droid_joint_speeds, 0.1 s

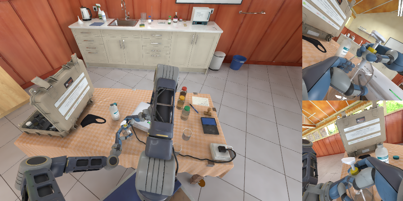R joints 49 61 10 116 67 66 -99, 553 -184 148, -25 88 -40, 96 28 3, 9, tips 13 32 103, 18 51 103, 3 54 105, -9 40 51. L joints 20 104 44 119 -48 -67 27, 562 -204 81, 6 -99 -10, -100 -6 -1, 58, tips 14 -2 104, 18 -73 105, 3 -73 105, -10 -75 102. Torso joints 598. Camera 124 -51 831, 54 -44 -72, -63 -77 0

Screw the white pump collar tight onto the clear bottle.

[0.21, -0.04, 0.08, 0.50, 0.93, -0.15, -0.64, 1.00, 0.000, 0.000, 0.000, 0.000, 0.000, 0.000, 0.000, 0.000, 0.000, 0.000, 0.000, 0.000, 0.00, -0.01, 0.01, 0.01, 0.01, 0.00, -0.01, 0.46, 0.000, 0.000, 0.000, 0.000, 0.000, 0.000, 0.000, 0.000, 0.000, 0.000, 0.000, 0.000, -0.004]
